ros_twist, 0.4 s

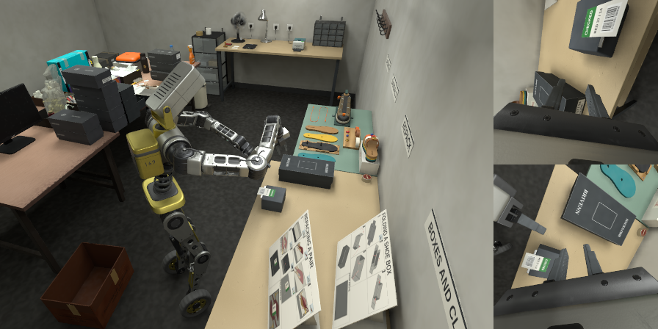R 583 -177 270, 35 6 -94, 93 -12 34, 30. L 528 -111 131, 43 -68 -60, -43 43 -79, 40. Base. Camera -209 -1229 1141, 39 71 -59, 87 -49 -1

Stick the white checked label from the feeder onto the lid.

right_twist: {linear: {x: -0.010, y: 0.000, z: -0.014}, angular: {x: 0.00, y: 0.00, z: 0.00}}
right_gripper: {position: 0.030}
left_twist: {linear: {x: -0.188, y: -0.098, z: -0.030}, angular: {x: -0.08, y: 0.20, z: -0.25}}
left_gripper: {position: 0.035}
cmd_vel: {linear: {x: 0.000, y: 0.000}, angular: {z: 0.000}}
